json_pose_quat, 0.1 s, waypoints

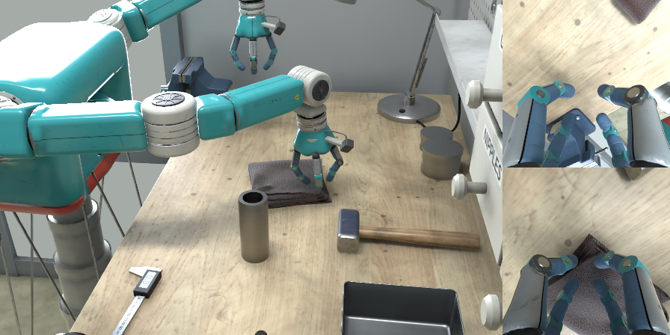R 602 -36 47, 10 5 -99, -98 -13 -11, 32, tips 0 -23 123, 22 0 123, 0 23 123, -22 0 123. L 430 211 203, 0 0 -100, 15 -99 0, 40, tips 0 27 123, 27 0 123, 0 -27 123, -27 0 123. Camera 662 -1116 696, -16 85 -50, 99 16 -4
{"right": {"position": [0.602, -0.036, 0.047], "rotation": [0.054, -0.753, 0.655, -0.022], "gripper": 0.032, "thumb": [0.000, -0.023, 0.123], "index": [0.022, 0.000, 0.123], "middle": [0.000, 0.023, 0.123], "ring": [-0.022, 0.000, 0.123]}, "left": {"position": [0.430, 0.211, 0.203], "rotation": [0.001, 0.997, 0.075, -0.001], "gripper": 0.040, "thumb": [0.000, 0.027, 0.123], "index": [0.027, 0.000, 0.123], "middle": [0.000, -0.027, 0.123], "ring": [-0.027, 0.000, 0.123]}}

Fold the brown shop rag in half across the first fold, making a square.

{"right": {"position": [0.603, -0.036, 0.030], "rotation": [0.057, -0.753, 0.655, -0.024], "gripper": 0.031}, "left": {"position": [0.430, 0.210, 0.202], "rotation": [0.004, 0.997, 0.072, 0.006]}}
